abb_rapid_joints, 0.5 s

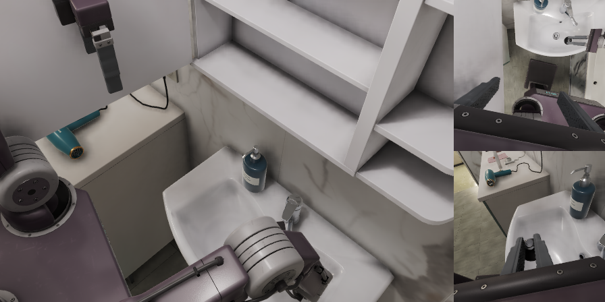R joints 0 70 88 70 60 25, 440 25 1008, -10 81 -58, 99 12 0, 18. L joints 10 -10 80 0 111 -10, 262 225 1462, 0 0 -100, 0 -100 0, 110. Torso joints 849. Camera 169 -395 1938, 31 56 -77, 88 -48 0
T_ROB_R: MoveAbsJ [-0.1,70.3,88.2,69.6,59.8,24.9], vmax, fine, tool0;
T_ROB_R: g_MoveTo 18.1;
T_ROB_L: MoveAbsJ [10.4,-10.5,79.6,0.0,110.8,-10.4], vmax, fine, tool0;
T_ROB_L: g_MoveTo 110.0;
Set_torso [849.5];

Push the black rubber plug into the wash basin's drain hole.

T_ROB_R: MoveAbsJ [0.0,69.2,88.9,69.4,59.9,25.3], vmax, fine, tool0;
T_ROB_R: g_MoveTo 0.0;
T_ROB_L: MoveAbsJ [10.5,-10.0,77.9,0.0,112.1,-10.4], vmax, fine, tool0;
Set_torso [797.4];
